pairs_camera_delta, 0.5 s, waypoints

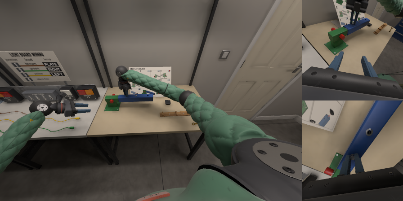R -214 -52 867, -2 74 67, 72 47 -50, 13. L -434 51 684, 67 5 74, 62 53 -59, 55. Camera 676, 1 -75 -66

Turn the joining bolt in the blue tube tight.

R: position x=+0 y=+0 z=-1 rotation rx=-1.2 ry=+33.0 rz=+29.7 grip=-13 | L: position x=+0 y=+0 z=+0 rotation rx=+0.0 ry=+0.1 rz=+0.0
